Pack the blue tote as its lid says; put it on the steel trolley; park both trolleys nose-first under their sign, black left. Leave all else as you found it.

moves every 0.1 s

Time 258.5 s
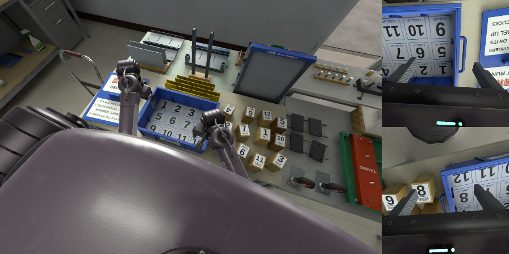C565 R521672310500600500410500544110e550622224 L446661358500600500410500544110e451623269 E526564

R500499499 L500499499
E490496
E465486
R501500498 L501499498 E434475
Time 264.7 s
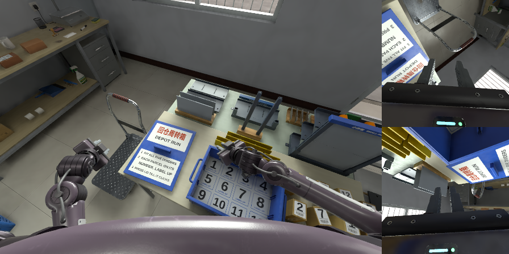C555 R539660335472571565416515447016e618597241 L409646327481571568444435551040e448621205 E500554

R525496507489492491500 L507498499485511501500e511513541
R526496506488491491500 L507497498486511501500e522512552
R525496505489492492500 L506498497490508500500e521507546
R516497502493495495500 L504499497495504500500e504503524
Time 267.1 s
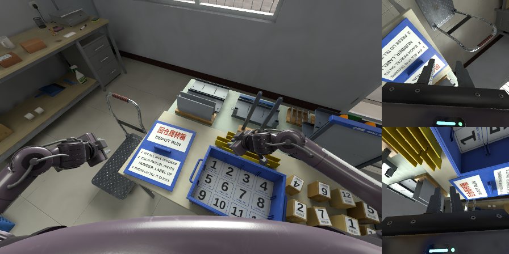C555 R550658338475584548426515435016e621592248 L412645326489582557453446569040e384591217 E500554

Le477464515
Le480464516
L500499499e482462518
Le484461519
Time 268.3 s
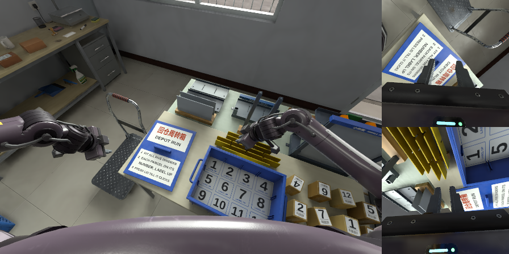C555 R561657340481593532436513424016e619590256 L416644325497593537469463588040e374541250 E500554

R527495504489491491500e492491528 L507496496487512501500
R527493503489491491500e493485530 L507496495486511501500
R527493505489491491500e491484531 L507496496486511501500
R526495506489492492500e491480532 L507497497486512501500
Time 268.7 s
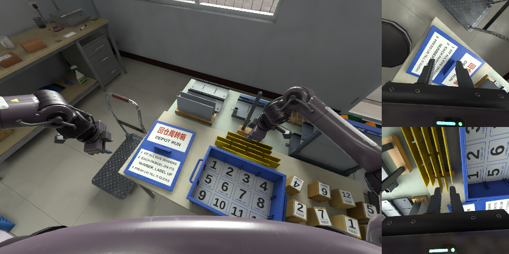C555 R573655343490599514449507414016e616585268 L419643325500598517486483598040e380532263 E500554

R526495507489492492500e493469533 L507497498487512501500
R523494505491493492500e493466530 L506497498489510501500
R519494503493494494500e492472524 L505497497491507501500
R512496500496497496500e494484514 L503498497494504500500
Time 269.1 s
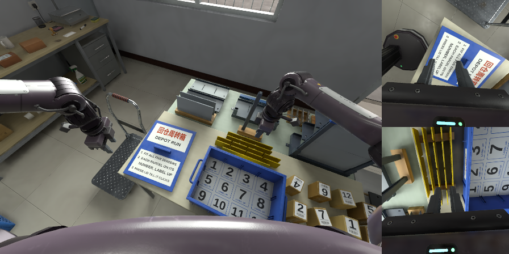C555 R582653345499600500458500409016e614572278 L422642323500600501500499600040e388527272 E500554

R505497499e496494507 L501499497498502500500
hold
L499499499500500500500
hold
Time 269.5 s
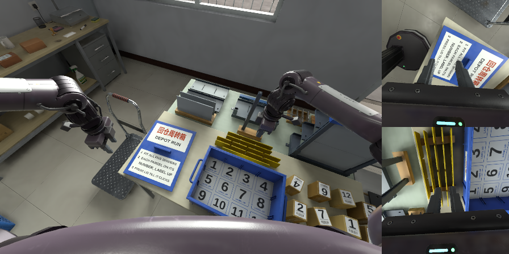C555 R583653345500600500458500409016e614570280 L422642324500600500501500600040e389526274 E500554

hold
R499502499 L500501499
R499507499e497508503 L500507498e501508502
R500513498e497516503 L500514498e501516502
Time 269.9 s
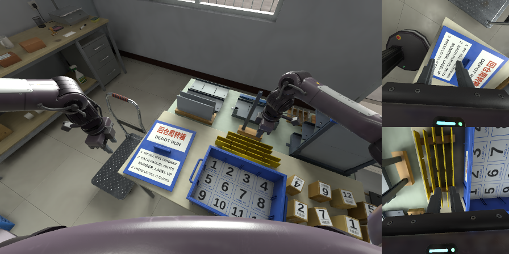C555 R583653345500600500458500409016e613569280 L422643324500600500501500600040e389526274 E500554

R500519498e497521503 L500520498e502520503
R500525499e497522503 L500524499e503522505
R500523499e497522503 L500523499e502522504
R500519499e497521503 L500519499e502520503
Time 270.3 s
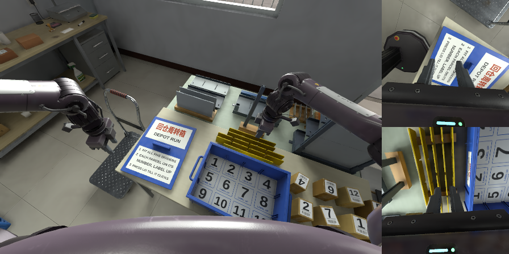C555 R583654345500600500458500409016e613570280 L422644324500600500501500600040e389526274 E500554

R500517499e497519503 L500517499e502519503
R500518498e497519503 L500518498e502519503
R500518499e497519503 L500518498e502519503
R500517499e497519503 L500517499e502519503
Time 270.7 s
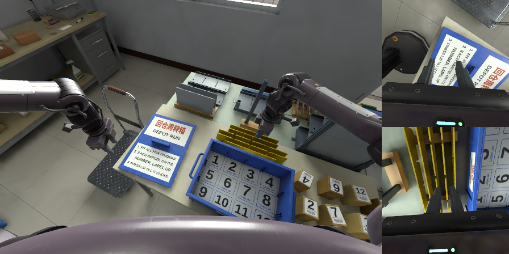C555 R583655345500600500458500409016e613570280 L422644324500600500501500600040e389526275 E500554

R500516499e498519503 L500517499e502518503
R500517498e498519503 L500517499e502519502
R500517498e498519503 L500516499e502519501
R500513499e498518503 L500513499e501518500
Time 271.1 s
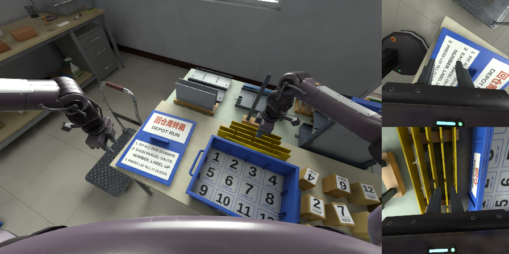C555 R583653345500600500458500409016e613569280 L422643324500600500501500600040e389526274 E500554

Re498511503
R500500499 L500501499
hold
hold
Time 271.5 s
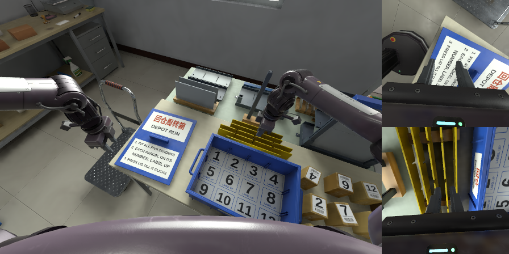C555 R583652345500600500458500409016e614570280 L422642324500600500501500600040e388526274 E500554

hold
R499509499e496500504
R499519499e494500507
R498528500500500500500e492501508
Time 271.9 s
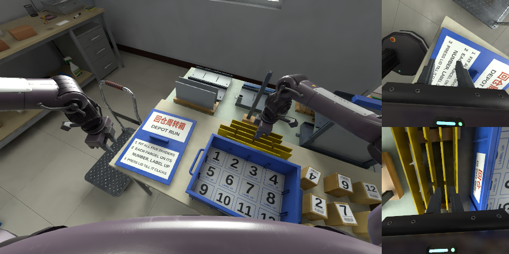C555 R582658345500600500458500409016e613570281 L422642324500600500501500600040e389526274 E500554

R499533500e491506507
R499531500e490509507
R500527499
R500522498
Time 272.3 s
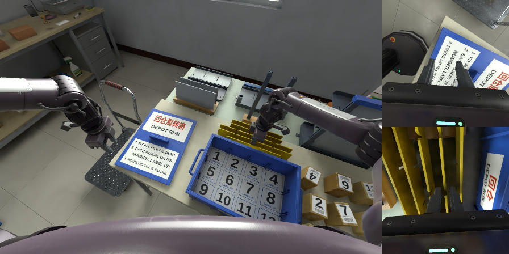C555 R582672346500600500458500409016e610573283 L422642324500600500501500600040e389526274 E500554

R500518498 L500499498
R500510499
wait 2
R500499499500500500484
hold
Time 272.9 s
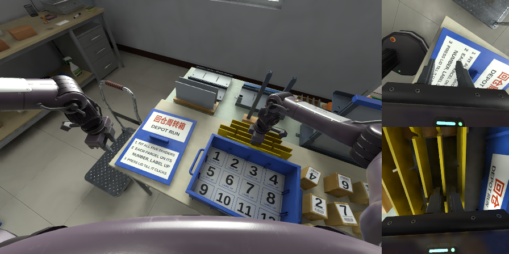C555 R582676346500600500458500409016e608575284 L422642324500600500501500600040e389526274 E500554

hold
hold
hold
hold
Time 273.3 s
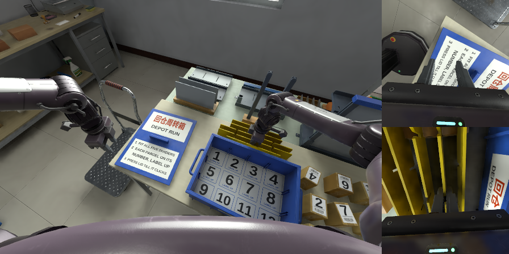C555 R582676346500600500458500409004e608575284 L422642324500600500501500600040e389526274 E500554

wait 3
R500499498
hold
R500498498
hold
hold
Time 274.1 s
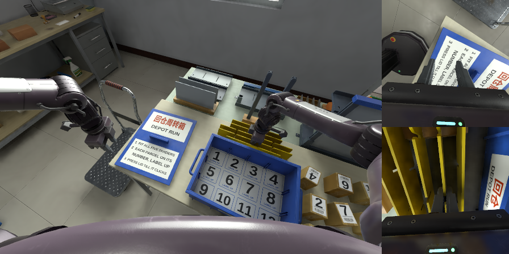C555 R582675345500600500458500409004e609575283 L422642324500600500501500600040e388526274 E500554

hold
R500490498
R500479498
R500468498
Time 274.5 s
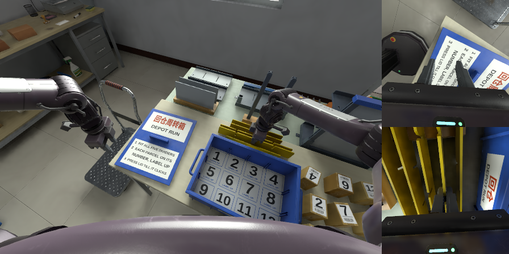C555 R582669345500600500458500409004e610573282 L422642323500600500501500600040e388526274 E500554

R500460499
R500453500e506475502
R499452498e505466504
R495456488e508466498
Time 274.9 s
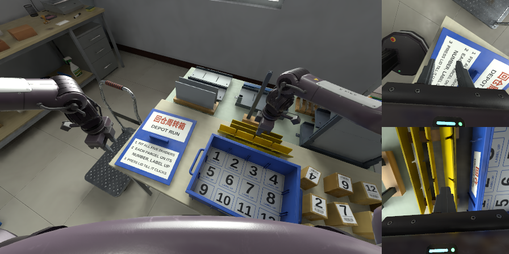C555 R582649345500600500458500409000e614563282 L422642324500600500501500600040e388527274 E500554

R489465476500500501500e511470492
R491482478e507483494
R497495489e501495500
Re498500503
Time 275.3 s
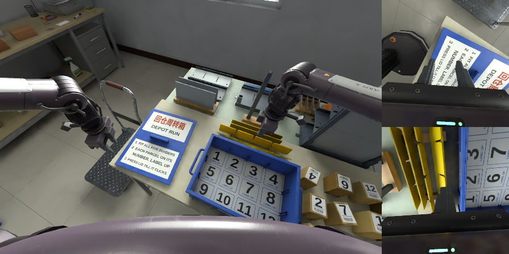C555 R579643338499600500458500409000e618554279 L422642324500600500501500600040e389526274 E500554

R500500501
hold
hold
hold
